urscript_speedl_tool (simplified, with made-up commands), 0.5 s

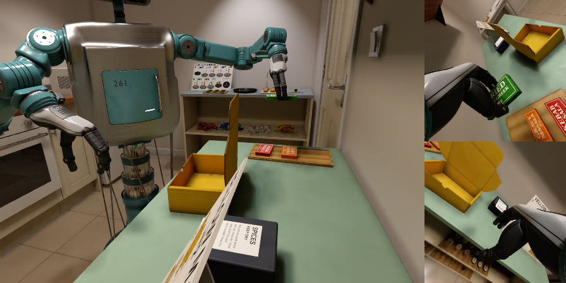R -273 210 482, 10 99 -3, 95 -10 -30, 69, tips 15 5 124, 21 89 125, 4 89 125. L 231 126 855, 17 98 -5, 17 2 99, 50, tips 14 -13 124, 21 -77 125, 4 -77 125. Base. Camera 1162, -1 32 95, 100 3 0

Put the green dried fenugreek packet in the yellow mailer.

right: speedl(in_tool([0.000, 0.000, 0.000, 0.00, 0.00, 0.00]), a=5)
right: rq_move(70)
right: set_thumb([0.000, 0.000, 0.000])
right: set_index([0.000, 0.000, 0.000])
right: set_middle([0.000, 0.000, 0.000])
left: speedl(in_tool([0.087, -0.083, -0.054, -0.01, 0.00, -0.03]), a=5)
left: rq_move(162)
left: set_thumb([0.000, 0.000, 0.000])
left: set_index([0.000, 0.000, 0.000])
left: set_middle([0.000, 0.000, 0.000])
set_base([0.000, 0.000, 0.000])
